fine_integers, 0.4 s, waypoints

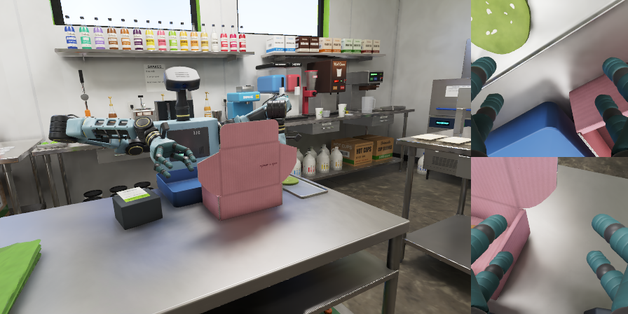R 522 -152 165, 83 30 -47, 34 -94 0, 70, tips 19 -43 131, 19 43 131, -19 43 131, -19 -43 131. L 481 238 92, 0 0 -100, 83 -55 0, 88, tips 19 52 131, 19 -52 131, -19 -52 131, -19 52 131. Base. Camera 1343 -354 390, -88 42 -24, 44 90 -5
52200,-15235,16541,-25190,-4365,-15072,6969,1869,-4280,13117,1857,4308,13117,-1857,4314,13091,-1857,-4283,13095,48054,23826,9197,27651,14807,16,8758,1902,5173,13097,1857,-5205,13131,-1857,-5166,13112,-1857,5170,13088,0,0,0

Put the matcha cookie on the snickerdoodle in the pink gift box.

52179,-15170,16560,-25203,-4350,-15073,6948,1868,-4321,13090,1857,4332,13145,-1857,4313,13084,-1857,-4273,13097,45570,30840,8203,29105,11918,-85,8804,1898,5194,13094,1857,-5194,13129,-1857,-5144,13114,-1857,5248,13081,0,-10,2
